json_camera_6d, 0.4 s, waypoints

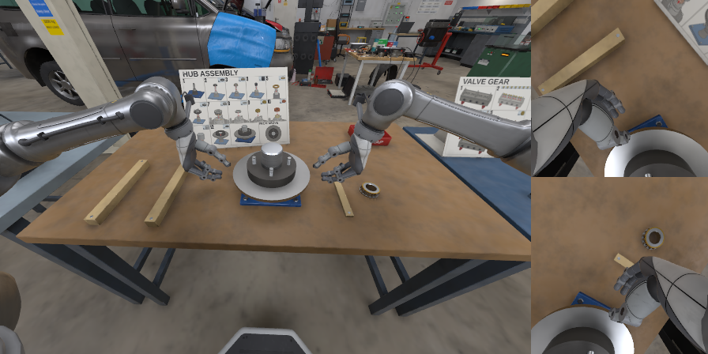R 170 -20 530, -78 41 47, 61 62 48, 35, tips 14 25 134, 25 77 135, 7 77 135, -11 44 71. L -134 -26 538, 79 43 44, 62 -60 -51, 35, tips 14 -25 134, 25 -76 135, 6 -77 135, -11 -44 72. Base. Camera 415, 0 -74 -67
{"right": {"position": [0.170, -0.020, 0.530], "rotation": [0.097, -0.667, 0.739, 0.614, 0.624, 0.483], "gripper": 0.035, "thumb": [0.014, 0.025, 0.134], "index": [0.025, 0.077, 0.135], "middle": [0.007, 0.077, 0.135], "ring": [-0.011, 0.044, 0.071]}, "left": {"position": [-0.134, -0.026, 0.538], "rotation": [-0.040, -0.673, 0.738, 0.616, -0.599, -0.513], "gripper": 0.035, "thumb": [0.014, -0.025, 0.134], "index": [0.025, -0.076, 0.135], "middle": [0.006, -0.077, 0.135], "ring": [-0.011, -0.044, 0.072]}, "base": [0.000, 0.000, 0.000]}

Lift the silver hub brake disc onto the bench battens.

{"right": {"position": [0.125, -0.017, 0.534], "rotation": [0.097, -0.667, 0.739, 0.614, 0.624, 0.483], "gripper": 0.036, "thumb": [0.014, 0.024, 0.134], "index": [0.025, 0.077, 0.135], "middle": [0.007, 0.076, 0.135], "ring": [-0.010, 0.043, 0.071]}, "left": {"position": [-0.089, -0.021, 0.538], "rotation": [-0.039, -0.671, 0.741, 0.616, -0.600, -0.510], "gripper": 0.036, "thumb": [0.014, -0.024, 0.134], "index": [0.025, -0.077, 0.135], "middle": [0.006, -0.076, 0.135], "ring": [-0.011, -0.043, 0.072]}, "base": [0.000, 0.000, 0.000]}
